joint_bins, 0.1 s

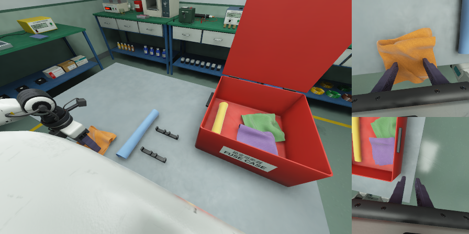R joints 130 64 -113 83 -67 103 20, 451 -407 1077, 0 13 -99, 0 -99 -13, 28. L joints 90 121 -108 131 -102 77 12, 195 478 817, 0 -1 -100, 1 -100 1, 74. Torso joints 332. Base. Head 25 50. Camera 140 32 1297, 58 27 -77, 42 -91 0

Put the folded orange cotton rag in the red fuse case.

128 128 128 128 128 128 128 56 128 128 128 128 128 128 128 147 128 128 128 128 128 128
